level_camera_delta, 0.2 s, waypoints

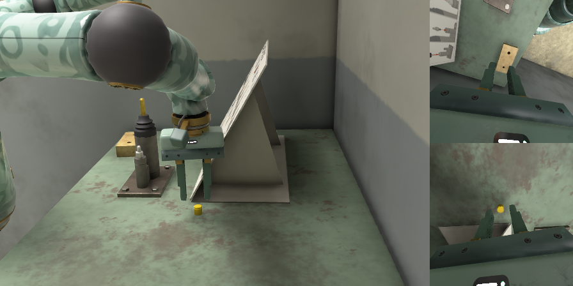R -53 352 772, -1 100 -1, -100 -1 -5, 32. L -207 176 1131, -1 100 -1, -100 -1 -4, 25. Base. Camera 400, -1 31 95, 100 5 0

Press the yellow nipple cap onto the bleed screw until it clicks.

R502511505500500500500 L500500500 B500500500
